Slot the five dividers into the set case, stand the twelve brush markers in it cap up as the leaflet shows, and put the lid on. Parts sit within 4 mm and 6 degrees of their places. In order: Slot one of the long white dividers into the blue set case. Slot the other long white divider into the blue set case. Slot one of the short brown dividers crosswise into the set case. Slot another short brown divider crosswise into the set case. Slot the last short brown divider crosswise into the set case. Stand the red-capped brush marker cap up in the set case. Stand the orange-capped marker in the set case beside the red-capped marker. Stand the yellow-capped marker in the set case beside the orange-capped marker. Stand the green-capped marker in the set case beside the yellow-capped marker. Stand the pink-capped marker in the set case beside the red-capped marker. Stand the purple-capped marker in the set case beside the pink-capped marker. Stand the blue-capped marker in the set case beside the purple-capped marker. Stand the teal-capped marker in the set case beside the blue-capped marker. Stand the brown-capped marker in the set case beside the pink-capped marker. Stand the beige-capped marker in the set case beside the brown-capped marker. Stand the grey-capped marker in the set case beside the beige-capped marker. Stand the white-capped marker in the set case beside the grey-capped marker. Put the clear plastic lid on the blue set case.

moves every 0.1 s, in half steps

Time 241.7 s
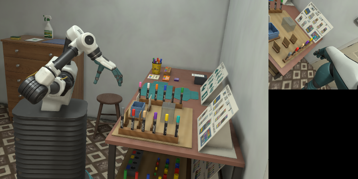C519 R478595564500600500600500509096t515488623i521606624m504606625r487607622l472604602e401597527

R500494504
Rm500498500
Ri498500500m500481499r500489501l500498501
Ri496500500m500456485r500458494l502476507
Ri495500500m502444462r502436467l506446496
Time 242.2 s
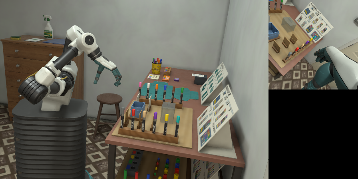C519 R478595564500600500600500509093t515488623i519606624m504586623r487592623l472599605e401597527

Ri496500500m502457456r503447447l507438468
Rm502480467r502475452l504460454
Rm501495486
Rm500499493l501500485
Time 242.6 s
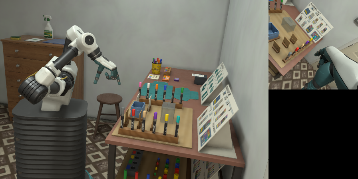C519 R478595564500600500600500509072t515488623i515605624m506543579r490540569l478539566e401597527

Rm500500495r500500498l501500497
R498490504l501500498e504502498
R496482504e502494498
R496474504l500500498e498482498
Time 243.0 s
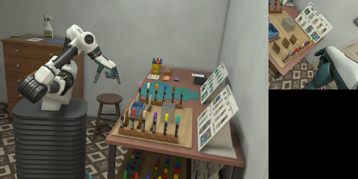C519 R478593564500600500600500509072t515488623i515605624m506543574r490540567l479539562e401596527

R496464504500500498500l500500498e494470498
R498456504e490456501
R498450504e476434505
R498442506e455406518
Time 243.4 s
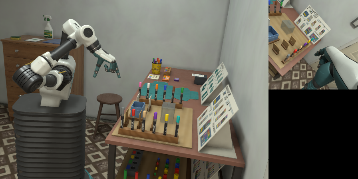C519 R478585564500600500600499509072t515488623i515605624m506543574r490540567l478539560e396585528

R498442506e459408518
R500444506e477426511
R502450504e494450498
R502450502e494448498
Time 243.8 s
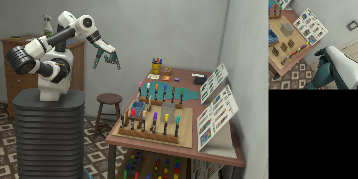C519 R477574564501600500600499510072t515488623i515605624m506543574r490540567l478539560e388566532

R502452504e492446500
R502454504e496450498
R500454506e496452498
R502454504e498454498
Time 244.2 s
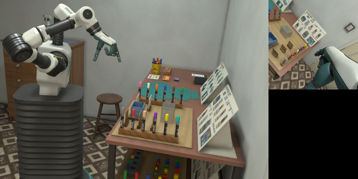C519 R477567564501600500600499509072t515488623i515605624m506543574r490540567l478539560e385553533

R502452504e494448502
R502454504e496452500
R502456506e498456498
R502458504e502460494
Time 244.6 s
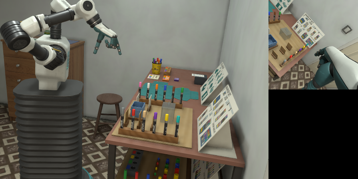C519 R477557564501600500600499509072t515488623i515605624m506543574r490540567l478539560e383540535

R502456504e502462494
R502454504e500454498
R502454504e500454498
R502454506e500454500
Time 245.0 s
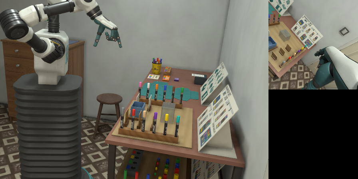C519 R477548564501600500600499509072t515488623i515605624m506543574r490540567l478539560e382529536

R504456504e502460494
R504458504e504462496
R504460504e504466494
R502458504e502464496
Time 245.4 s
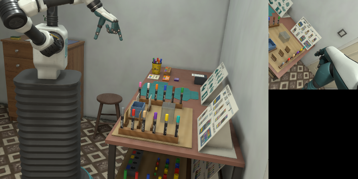C519 R478540564501600500600499509072t515488623i515605624m506543574r490540567l478539560e381519537

R502458504e504464496
R502460504e504466494
R504462504e506470492
R504462504e506470492
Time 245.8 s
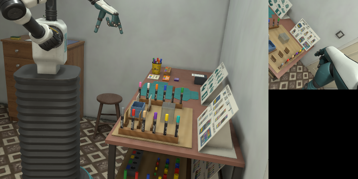C519 R478532564501600500600499509072t515488623i515605624m506543574r490540567l478539560e381510537

R504460504e506468494
R502462504500500502500e506468492
R502464504e509476487
R504468506e515492477
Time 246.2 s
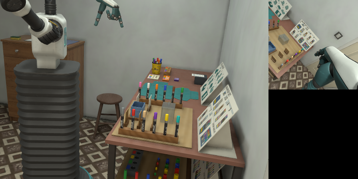C519 R478525564500600500600500509072t515488623i515605624m506543574r490540567l478539560e381501537

R504476506e515502477
R504486504e509504485
hold
hold
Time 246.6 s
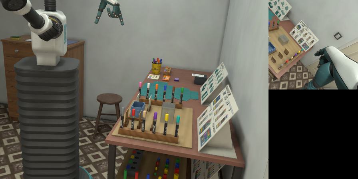C519 R478523564500600501600500509072t515488623i515605624m506543574r490540567l478539560e383500534

R500494504
hold
hold
hold
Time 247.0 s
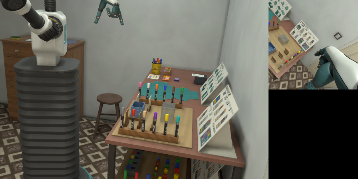C519 R478523564500600500600500509072t515488623i515605624m506543574r490540567l478539560e382500535

B502505499
B506514497
B510524494
B515534492
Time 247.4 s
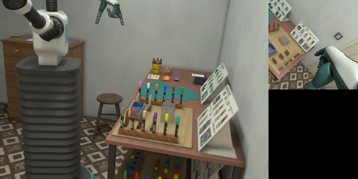C519 R478523569500600501600500508072t515488623i515605624m506543574r490540567l478539560e382499542

B519543490
B521550488
R508492505 B523555486
B525558486
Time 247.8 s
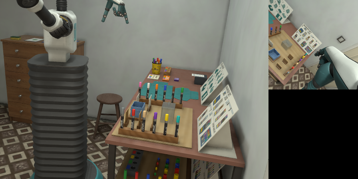C519 R484523591500600500600500504072t515488623i515605624m506543574r490540567l478539560e385498564

B527561485
R504496502 B526560486
B525557486
B523553487
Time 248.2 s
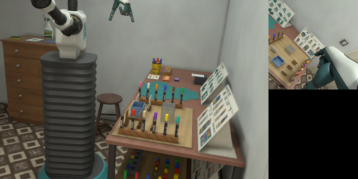C519 R490523613500600500600500500072t515488623i515605624m506543574r490540567l478539560e391500590

B520547489
B516539491
B513530493
B509520495
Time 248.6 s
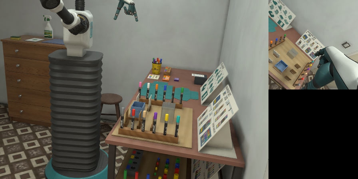C519 R495523628500600500600500498072t515488623i515605624m506543574r490540567l478539560e396501607

B504510497
hold
hold
hold
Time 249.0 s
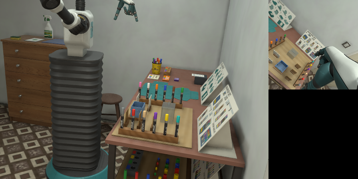C519 R495523627500600501600500497072t515488623i515605624m506543574r490540567l478539560e396501610

hold
hold
hold
hold
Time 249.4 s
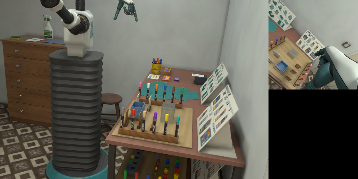C519 R495523628500600500600500497072t515488623i515605624m506543574r490540567l478539560e396499611

hold
hold
hold
E496503
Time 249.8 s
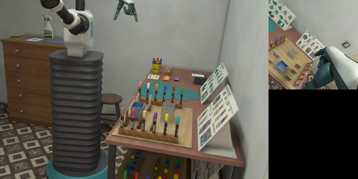C519 R495523627500600501600500497072t515488623i515605624m506543574r490540567l478539560e396500611

E476515
E447534
E420552
E410559
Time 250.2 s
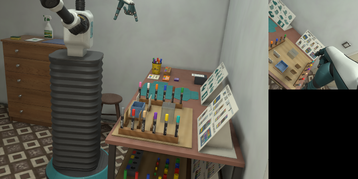C519 R495523628500600500600500497072t515488623i515605624m506543574r490540567l478539560e396500611

E422551
E450533
hold
hold
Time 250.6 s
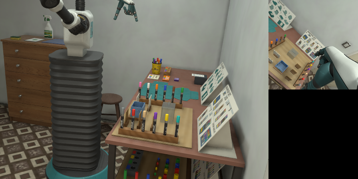C519 R495523628500600501600500497072t515488623i515605624m506543574r490540567l478539560e396500611

hold
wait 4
R505498504
R508502504
R511506504500498500500
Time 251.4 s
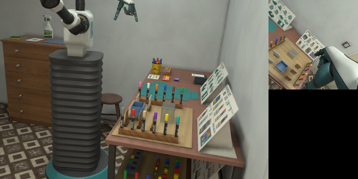C519 R495523628500600500600500497072t515488623i515605624m506543574r490540567l478539560e396500610

R515512504501498502500
R521518502501496502500
R527522503503496500500
R529526506503496500500
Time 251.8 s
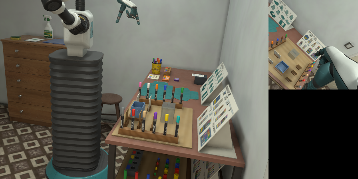C519 R498527628499600501600501499072t515488623i515605624m506543574r490540567l478539560e400504607

R532532506503496500500
R533538508504494499500
R537544510504494499500
R540550510504494499500
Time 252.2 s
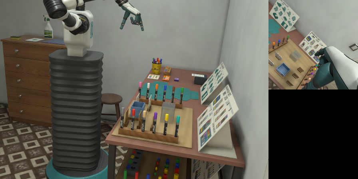C519 R505536629499600505600501504072t515488623i515605624m506543574r490540567l478539560e408512602

R540552513506494498500
R541556519509494498500
R543562521509494498500
R541564525509496498500e543580488
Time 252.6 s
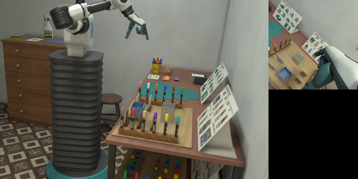C519 R513549631500599511600500508072t515488623i515605624m506543574r490540567l478539560e417527598

R540568530510496497500e543598491
R538570531510498497500e536596498
R535574534512498496500e536598505
R531572539512500496500e530602510
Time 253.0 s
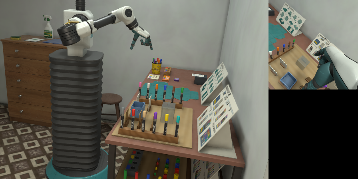C519 R520565637501598519599497510072t515488623i515605624m506543574r490540567l478539560e425547597

R528574541515500496500e526604518
R525570544515502496500e519600523
R521572545515504496500
R516570548516506495500
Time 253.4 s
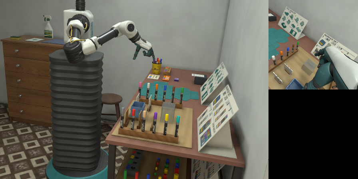C519 R525579645503596529599494509072t515488623i515605624m506543574r490540567l478539560e430570602

R511570549518506497500
R507566547516508498500
R505562546516510498500
R500558547516512498500
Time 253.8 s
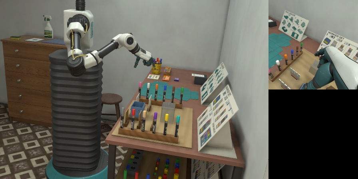C519 R527595656508591542600491501072t515488623i515605624m506543574r490540567l478539560e430590613

R497554547517512500500
R495550544517512500500
R493548540516514501500
R490544537513514500500
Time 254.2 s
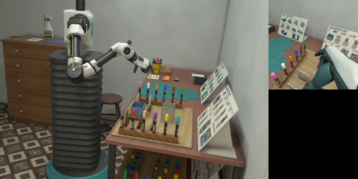C519 R526606665512585552599491491072t515488623i515605624m506543574r490540567l478539560e426606628

R489538536513514500500
R489534533514514502500
R490532530512514503500
R489530528510514503500
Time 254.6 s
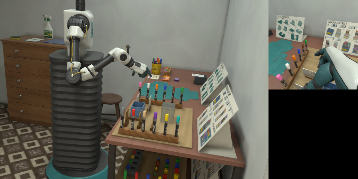C519 R524614671517580558598494480072t515488623i515605624m506543574r490540567l478539560e421615642

R488524524510512503500
R488520521508512504500
R489518518507510502500
R490516517507510502500
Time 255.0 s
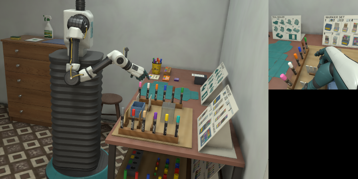C519 R522619676521576561596497471072t515488623i515605624m506543574r490540567l478539560e416620653

R492512513505508504500
R493508510504506502500
R494506509503504500500
hold
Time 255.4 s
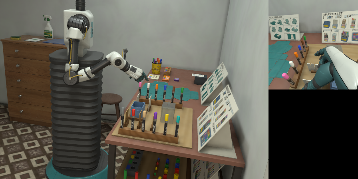C519 R520621677522575563594500467072t515488623i515605624m506543574r490540567l478539560e413622659

R501500504
hold
hold
hold
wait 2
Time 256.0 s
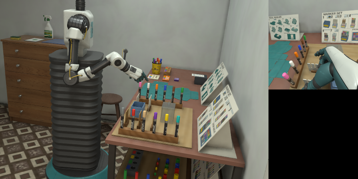C519 R520622678523574563594500466072t515488623i515605624m506543574r490540567l478539560e413622660

R501496504
hold
R501496504
hold
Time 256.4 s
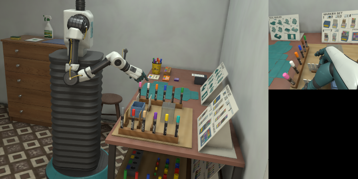C519 R520621678523574563594500466072t515488623i515605624m506543574r490540567l478539560e414622660

hold
R500500503t500501501i500498501
R500510503t500512501i500483501
R500528503i500484501
R502552503501502502500t500514501i500487500
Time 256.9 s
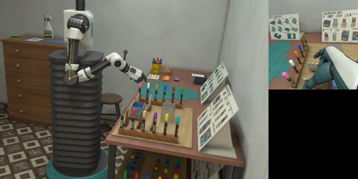C519 R520624678523574563594500466057t515495625i515591626m506543574r490540567l478539560e412622661

R502570503i500489500
R500582503t500505498i500487500
R498584501t500509499i500487500
R500574503t500511500i500488500
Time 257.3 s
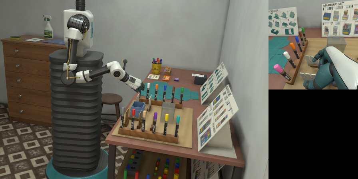C519 R520638678523574563594501466042t515505624i515579625m506543574r490540567l478539560e408623665

R500560503t500512500i500489500
R500546503t500511500i500489500
R501532502t500510500i500489500
R501516502t500510500i500495500
